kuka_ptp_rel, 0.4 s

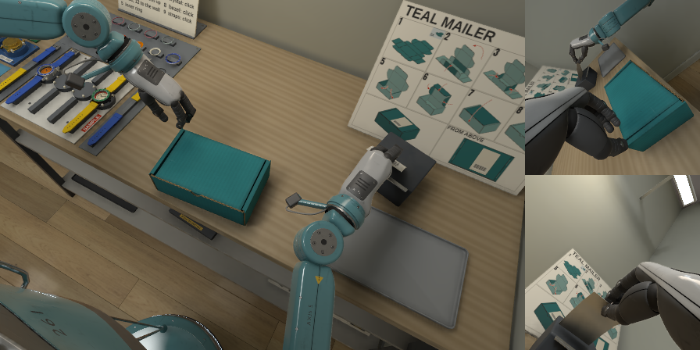R joints 12 19 -13 101 -62 -35 77, 597 -318 155, 82 -27 -51, 48 -15 86, 0, tips 15 42 124, 21 53 125, 4 54 125. L joints 92 37 -102 88 110 -44 -45, 515 106 127, 8 1 -100, -14 99 0, 22, tips 15 -28 125, 21 -65 125, 4 -65 125. Torso joints 359. Base. Camera 184 -244 652, 48 20 -86, 43 -90 4

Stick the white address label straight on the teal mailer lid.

R: PTP_REL {A1 -1.81, A2 -5.61, A3 -7.37, A4 6.16, A5 -3.22, A6 -4.52, A7 -4.64}
L: PTP_REL {A1 -0.11, A2 -0.08, A3 -0.04, A4 -0.08, A5 -0.04, A6 0.08, A7 -0.02}
L: GRIP(21.2)
SET_torso({t1 0.9})
